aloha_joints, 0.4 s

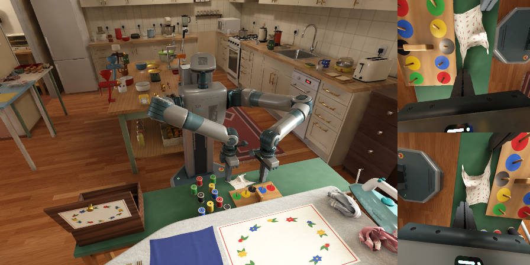R joints 117 13 -120 102 -67 63 -13, 562 -20 820, 0 0 -100, 100 -2 0, 2. L joints 103 32 -103 99 100 -83 -18, 616 151 813, -1 1 -100, -99 -13 1, 2. Torso joints 523. Base. Camera 1322 -366 1633, -82 21 -54, 27 96 -3
[1.795, 0.552, -1.806, 1.722, 1.746, -1.442, -0.306, 0.01, 2.049, 0.234, -2.101, 1.787, -1.166, 1.108, -0.220, 0.01, 0.523, 0.000, 0.000, 0.000]

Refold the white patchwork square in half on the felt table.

[1.795, 0.555, -1.806, 1.719, 1.745, -1.443, -0.312, 0.00, 2.049, 0.233, -2.101, 1.787, -1.166, 1.108, -0.220, 0.00, 0.523, 0.000, 0.000, 0.000]
